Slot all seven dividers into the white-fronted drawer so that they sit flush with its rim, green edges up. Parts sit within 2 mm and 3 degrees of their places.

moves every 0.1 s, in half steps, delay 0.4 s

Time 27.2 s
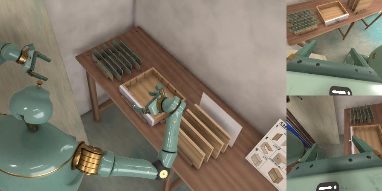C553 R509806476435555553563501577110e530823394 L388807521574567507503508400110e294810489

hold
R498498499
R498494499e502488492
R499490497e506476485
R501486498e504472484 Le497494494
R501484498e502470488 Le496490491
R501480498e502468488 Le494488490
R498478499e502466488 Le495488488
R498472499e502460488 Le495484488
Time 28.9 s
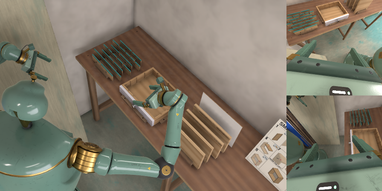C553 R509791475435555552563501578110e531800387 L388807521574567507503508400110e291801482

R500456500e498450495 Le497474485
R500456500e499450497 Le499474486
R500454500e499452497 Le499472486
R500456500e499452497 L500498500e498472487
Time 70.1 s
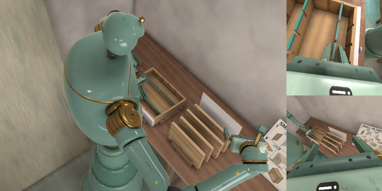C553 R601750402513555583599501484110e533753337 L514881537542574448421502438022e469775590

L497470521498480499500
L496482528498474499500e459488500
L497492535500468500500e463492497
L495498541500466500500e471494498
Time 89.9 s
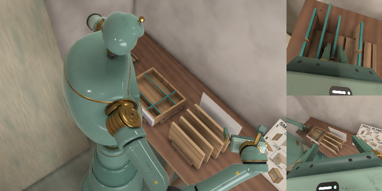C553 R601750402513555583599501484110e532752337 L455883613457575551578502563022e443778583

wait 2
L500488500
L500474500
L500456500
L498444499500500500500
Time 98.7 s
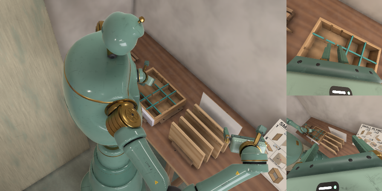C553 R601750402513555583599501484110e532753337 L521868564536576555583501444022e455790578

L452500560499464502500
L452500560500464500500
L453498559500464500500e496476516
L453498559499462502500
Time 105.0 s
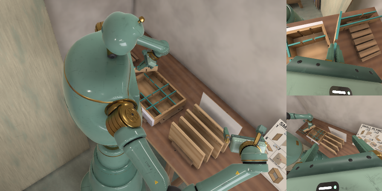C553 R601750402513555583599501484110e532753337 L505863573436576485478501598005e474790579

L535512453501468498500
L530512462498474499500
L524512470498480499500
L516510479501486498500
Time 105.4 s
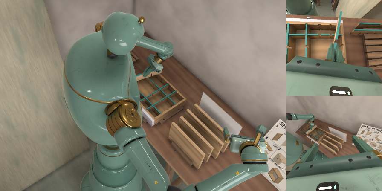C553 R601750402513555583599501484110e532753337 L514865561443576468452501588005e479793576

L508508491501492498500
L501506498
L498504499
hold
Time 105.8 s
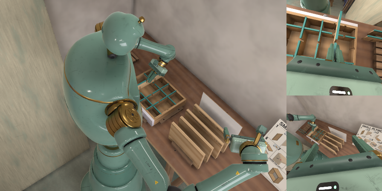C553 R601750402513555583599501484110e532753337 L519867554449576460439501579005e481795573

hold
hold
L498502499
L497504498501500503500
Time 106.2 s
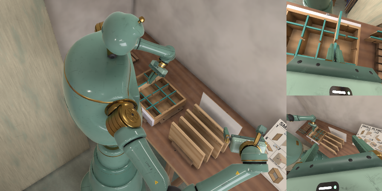C553 R601750402513555583599501484110e532753337 L520868554450576459438501578005e481796572

L497506498
L498504499500502500500
L498502499
L498500499500500500500
hold
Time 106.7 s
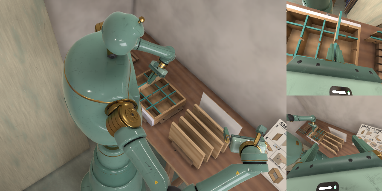C553 R601750402513555583599501484110e532753337 L519869554449576459438500578005e482796572

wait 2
L500500500
L500502500
L500504500
L500504500
L500506500
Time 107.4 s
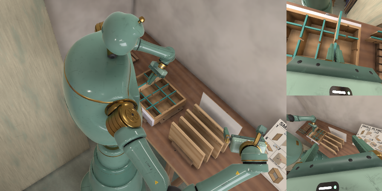C553 R601750402513555583599501484110e532753337 L519870553449576459438500579005e482796572

L500508500
L500508500
L500510500
L500510500
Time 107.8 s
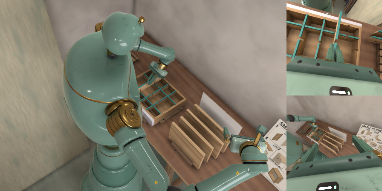C553 R601750402513555583599501484110e532753337 L519871553449576459438500579005e482797571

L500510500
L500510500
L500510500
L500510500
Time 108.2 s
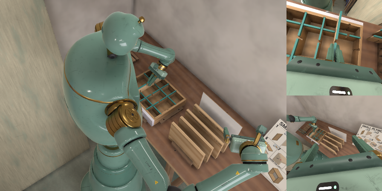C553 R601750402513555583599501484110e532753337 L519873553449576459438500579005e483798570

L500510500
L500510500
L500510500
L500510500
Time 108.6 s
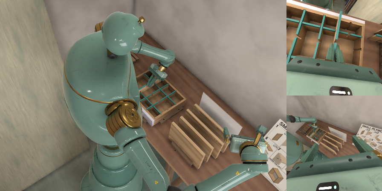C553 R601750402513555583599501484110e532753337 L519876553449575459438500579005e484799568

L499510502
L499510502
L500510500
L500510500
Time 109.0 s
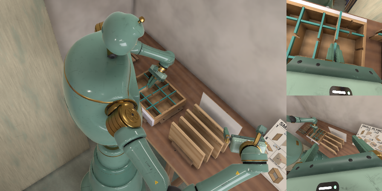C553 R601750402513555583599501484110e532753337 L519878553449576459438500579005e485799567

L500510500
L500510500
L500510500
L499510502
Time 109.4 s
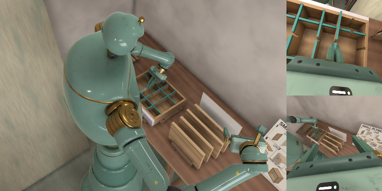C553 R601750402513555583599501484110e532753337 L519881553449576459438500579005e487800565

L499510502
hold
hold
hold
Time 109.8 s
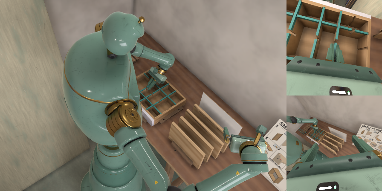C553 R601750402513555583599501484110e532753337 L519883553449575459438500579005e488801564

L500500500500500500517
hold
hold
hold
L500494500
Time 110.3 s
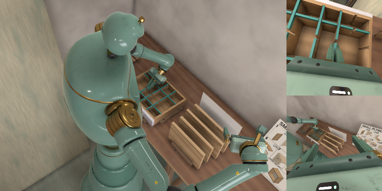C553 R601750402513555583599501484110e532753337 L519884553449575459438500579008e488801563

L500482500
L498468499
L496454500e471490523
L492448502500504500500
L482450508500510500500
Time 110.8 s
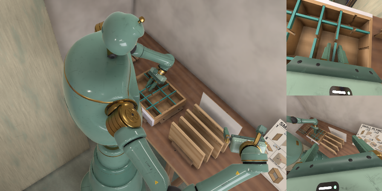C553 R601750402513555583599501484110e532753337 L519883553449576459438500579022e487801564

L469460515499516502500
L458474522499522502500
L448486528499528502500
L441494531500532500500
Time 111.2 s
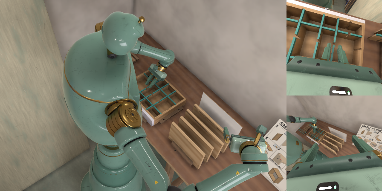C553 R601750402513555583599501484110e532753337 L518873554448576461440500580022e481797571

L435498534500536500500
L436500535500536500500e459490511
L438500536500536500500e457490510
L436500535499536502500e456486512
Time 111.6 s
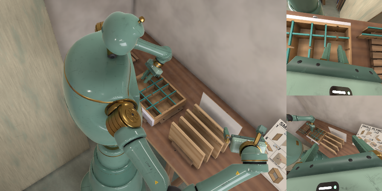C553 R601750402513555583599501484110e532753337 L508868559442576471456500590022e473793576

L439498535500536500500
L439498535500536500500
L439500535500536500500
L439500535500536500500
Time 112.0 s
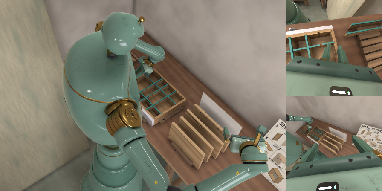C553 R601750402513555583599501484110e532753337 L494868568437577488482501598022e464791579

L439500535500536500500
L441500536500534500500
L441500536500536500500
L442500534498536499500
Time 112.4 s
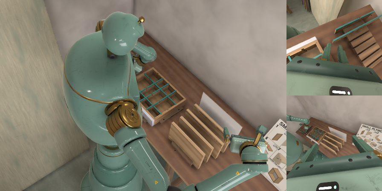C553 R601750402513555583599501484110e532753337 L480868576436577506510501599022e454785582

L440500533498536499500e470458513
L442500534500536500500
L443502532500534500500
L443504532498534499500
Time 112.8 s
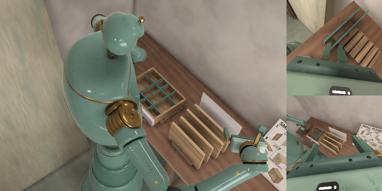C553 R601750402513555583599501484110e532753337 L467868584441577523537501593022e446776586

L447508530498534499500
L453512526500528500500
L463512521500522500500
L473510515500518500500
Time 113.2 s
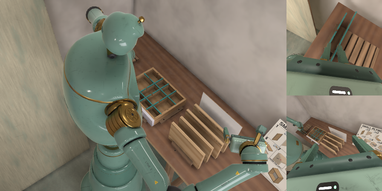C553 R601750402513555583599501484110e532753337 L454869591449578537561502579022e442766589

L485506510500510500500
L493502505500504500500
hold
hold
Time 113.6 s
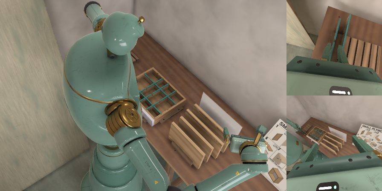C553 R601750402513555583599501484110e532753337 L444871597458578547576502565022e440763590

hold
L500512500
L501526503501498498500
L501534503
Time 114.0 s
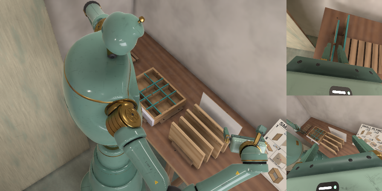C553 R601750402513555583599501484110e532753337 L443872598460578548578502562022e440763590

L503538504
L502534501
L500526500
L500514500
L500506500
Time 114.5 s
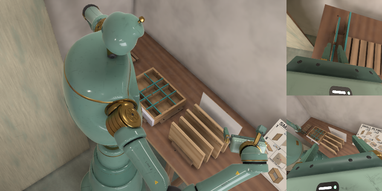C553 R601750402513555583599501484110e532753337 L443878599459578548578502563022e438770586

L500502500501500498500
hold
hold
L500500500500500500478
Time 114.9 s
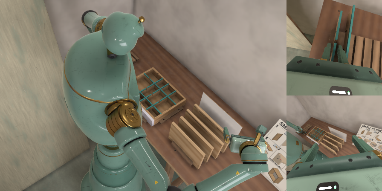C553 R601750402513555583599501484110e532753337 L443883599460578548578502563022e437774583

hold
hold
hold
hold
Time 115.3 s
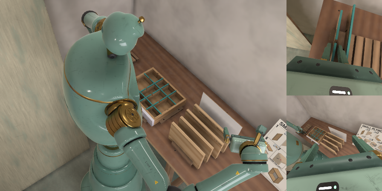C553 R601750402513555583599501484110e532753337 L443883599460578548578501563022e437774583

hold
L500488500
L500474500
L500458500
L498444499
L498440499499500502500
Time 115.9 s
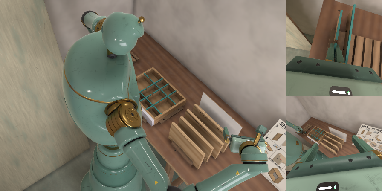C553 R601750402513555583599501484110e532753337 L443883598460578548578501563005e437773584

L499444497
L506454494499494502500
L517468491499486502500
L526480487500480500500
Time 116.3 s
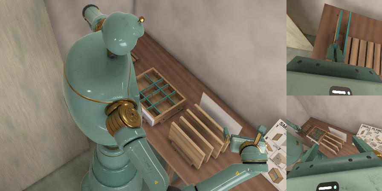C553 R601750402513555583599501484110e532753337 L443872599461578548578501563005e441762590

L535488483500474500500
L544494479500470500500
L549498475502466501500
L551500474502464501500
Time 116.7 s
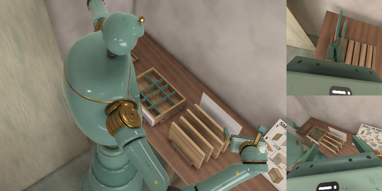C553 R601750402513555583599501484110e532753337 L446863597457578545573501568005e446755594

L551500474500464500500
L550500476500466500500
L550500476500466500500
L552500472500464500500
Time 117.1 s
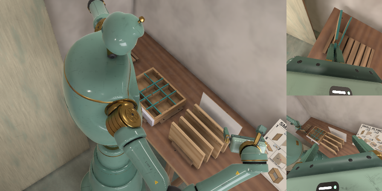C553 R601750402513555583599501484110e532753337 L456863592447578534554501584005e445763591

L552502472500464500500
L551502474501464498500
L551500474501464498500
L552500472500464500500
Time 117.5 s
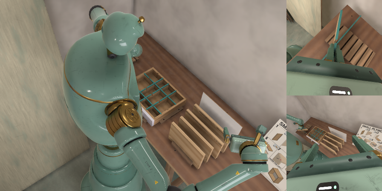C553 R601750402513555583599501484110e532753337 L468863585440578518529501596005e448773588

L555500471500466500500
L554500473500466500500
L554500473500464500500e531526485
L555504471500464500500
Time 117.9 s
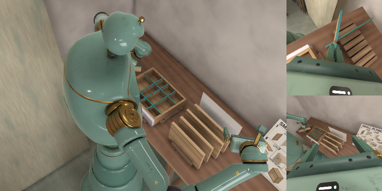C553 R601750402513555583599501484110e532753337 L480863579437578500502501600005e455780586

L555506471501464498500
L554508473499464497500
L556510474499464497500
L550512476500468500500
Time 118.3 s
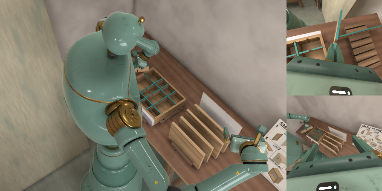C553 R601750402513555583599501484110e532752337 L492863573439578483474501597005e463786583

L541514480500474500500
L531512485501480498500
L524510490501486498500
L512508495
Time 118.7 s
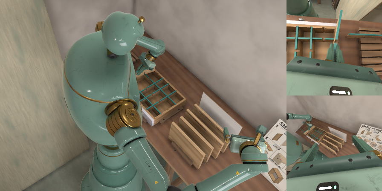C553 R601750402513555583599501484110e532752337 L505866566446578467449501586005e470790579

L503506499
hold
hold
hold
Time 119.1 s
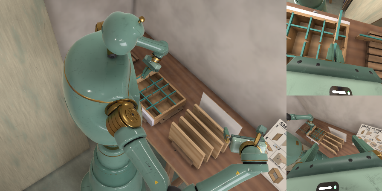C553 R601750402513555583599501484110e532752337 L511868563451578461438500578005e474792577

L498502499
L498506499
L498506499
L500506500
L500508500
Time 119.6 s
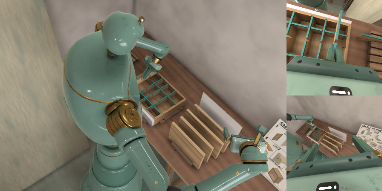C553 R601750402513555583599501484110e532752337 L511869563451578461438501578005e474793577

L500508500
L500508500
L499510502
L498510499
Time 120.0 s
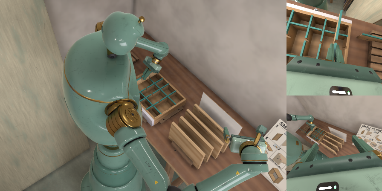C553 R601750402513555583599501484110e532752337 L511871563451578461438501578005e474793576

L498510499
L499510502502500501500
L500510500
L500510500
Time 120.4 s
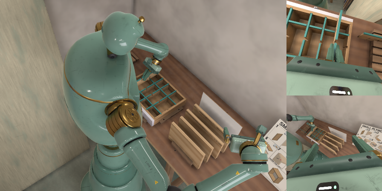C553 R601750402513555583599501484110e532752337 L511873563451578461438501578005e475795575

L500510500
L500510500
L499510502
L499510502
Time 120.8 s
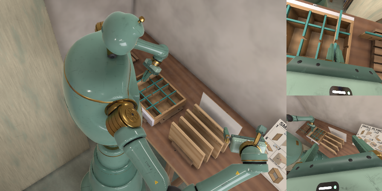C553 R601750402513555583599501484110e532752337 L511875563451578461438500578005e476796573

L500510500
L500510500
L499510502
L499510502
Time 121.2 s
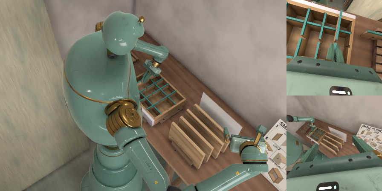C553 R601750402513555583599501484110e532752337 L511878563451578461438500578005e477797572

L499510502
L497510501
L497512501
L499512502
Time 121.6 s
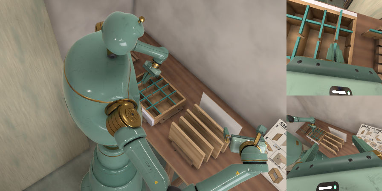C553 R601750402513555583599501484110e532752337 L511880563451578461438500578005e479798571

L499510502
L499508502
hold
hold
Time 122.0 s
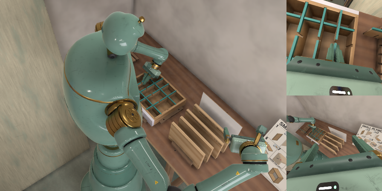C553 R601750402513555583599501484110e532752337 L511883563451578461438500578005e480799569

hold
L499500502
hold
hold
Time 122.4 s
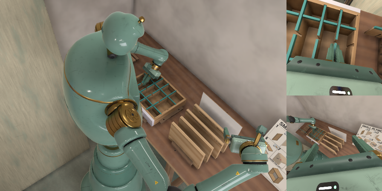C553 R601750401513555583599501484110e532752337 L511884563451578461438500579005e481799568

hold
L499500502500500500517
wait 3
L501494498
L499484497
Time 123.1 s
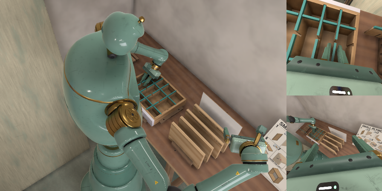C553 R601750402513555583599501484110e532752337 L511884564451578461438500579022e481799568

L498472499
L497458501
L493448501500502500500
L484450507500508500500
L476458514499514502500
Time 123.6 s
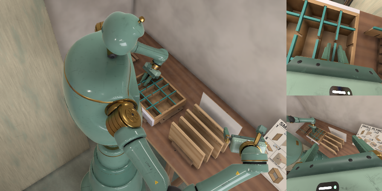C553 R601750402513555583599501484110e532752337 L511882563451578461438500579022e479798571

L465472522499520502500
L456484530499528502500
L448492535499532502500
L444498538499534502500
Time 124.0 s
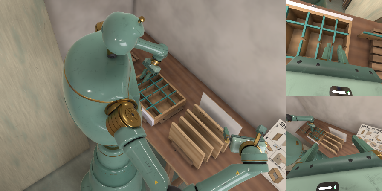C553 R601750402513555583599501484110e532752337 L509871565450578464441500581022e473792577

L443500539499536502500
L443498539499536502500e468490507
L445498540499536502500
L445500540499536502500
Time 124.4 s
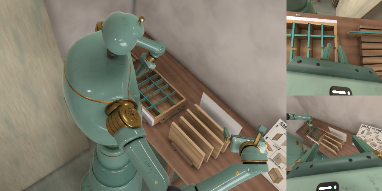C553 R601750402513555583599501484110e532752337 L499868572443578475460500592022e467788581

L446500539501536503500
L446498539501536503500
L446498539499536502500
L448498540500536500500
